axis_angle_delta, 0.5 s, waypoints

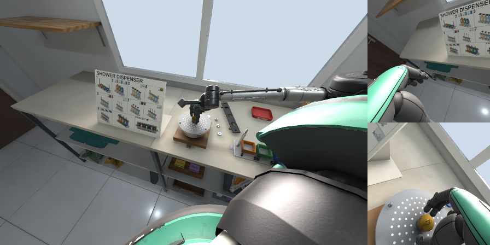R 428 -333 119, 0 1 -100, 94 -35 -1, 42, tips 15 18 124, 24 76 125, 6 75 125, -10 40 66, -21 39 60. L 380 196 391, 0 0 -100, -100 0 0, 96, tips 15 12 123, 21 -106 124, 4 -106 125, -13 -107 122, -28 -104 102. Base. Head -32 45. Camera 81 -43 556, 58 -37 -72, -53 -85 2

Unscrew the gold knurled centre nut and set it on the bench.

right position: 0.4 0.0 0.2; rotation: -0.01 0.00 -1.00 63.3; gripper: 4.2; thumb: 0.0 0.0 0.0; index: 0.0 0.0 0.0; middle: 0.0 0.1 0.0; ring: 0.0 0.0 0.0; little: 0.0 0.0 0.0
left position: 0.0 0.0 0.0; rotation: 0.07 1.00 0.07 0.1
base: -0.1 0.0 0.0
